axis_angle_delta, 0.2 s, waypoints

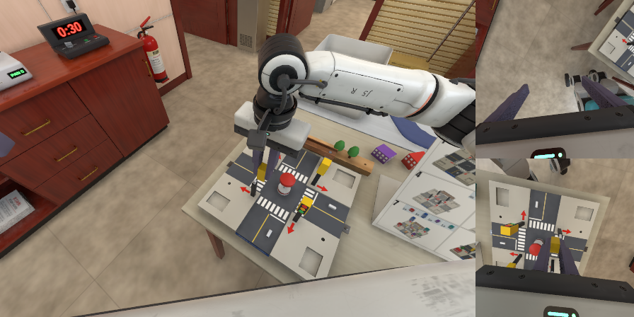R 393 -102 952, 0 -1 -100, 63 78 -1, 19. L 341 334 1163, 0 0 -100, 0 -100 0, 128. Base. Camera 144 -9 1346, 60 -8 -80, -13 -99 0

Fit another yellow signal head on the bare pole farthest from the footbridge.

right position: 0.3 1.5 -0.6; rotation: 0.84 -0.16 -0.53 0.8; gripper: 0.0
left position: 0.0 0.0 0.1; rotation: -0.53 -0.83 -0.15 0.1
base: -0.1 0.0 0.0
